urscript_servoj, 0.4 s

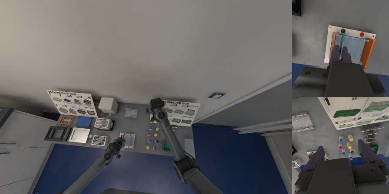R joints 12 -5 -28 86 7 -99 21, 462 -39 264, 0 0 -100, 0 -100 0, 94. L joints -25 24 -29 91 5 -44 33, 244 226 54, 29 0 -96, 0 -100 0, 11. Torso joints 786. Base. Camera 222 6 1039, 44 4 -89, 9 -100 0
servoj([0.2156, -0.0922, -0.4824, 1.4965, 0.1228, -1.7310, 0.3687]) # right
rq_move(0) # right
servoj([-0.4351, 0.4185, -0.5052, 1.5873, 0.0846, -0.7629, 0.5833]) # left
rq_move(226) # left
set_torso([0.786])
set_base([0.000, 0.000, 0.0000])

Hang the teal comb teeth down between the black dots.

servoj([-0.4755, 0.4474, -0.4854, 1.6977, 0.0797, -0.8275, 0.5873]) # left
